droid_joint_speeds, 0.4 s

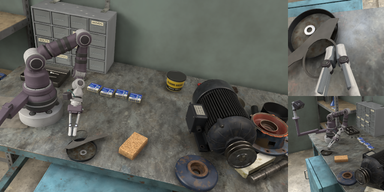R joints -38 61 -7 136 40 3 -64, 176 -95 31, 17 -75 -63, -98 -22 0, 2. Camera 483 -769 711, -7 83 -56, 98 17 12

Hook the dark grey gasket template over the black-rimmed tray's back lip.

[0.00, 0.01, 0.00, -0.01, 0.00, 0.00, 0.00, 1.00]
